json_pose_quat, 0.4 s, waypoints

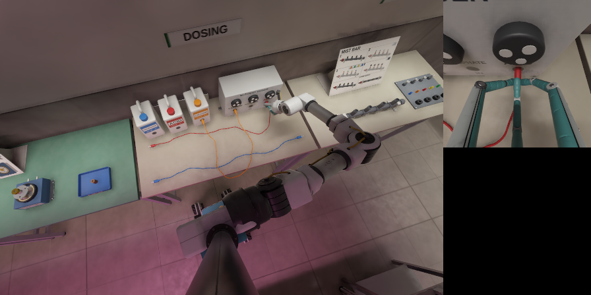R 536 -579 61, 57 -7 -82, -51 -81 -29, 8, tips 0 -8 200, 7 7 200, 12 -7 185. Base. Camera 31 -34 1078, 33 -14 -93, -39 -92 -1
{"arm": {"position": [0.536, -0.579, 0.061], "rotation": [0.060, -0.905, 0.303, -0.292], "gripper": 0.008, "thumb": [0.000, -0.008, 0.200], "index": [0.007, 0.007, 0.200], "middle": [0.012, -0.007, 0.185]}, "base": [0.000, 0.000, 0.000]}

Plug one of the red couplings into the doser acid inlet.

{"arm": {"position": [0.532, -0.578, 0.061], "rotation": [0.060, -0.905, 0.303, -0.294], "gripper": 0.006, "thumb": [0.000, -0.006, 0.199], "index": [-0.001, -0.009, 0.194], "middle": [0.011, -0.006, 0.186]}}
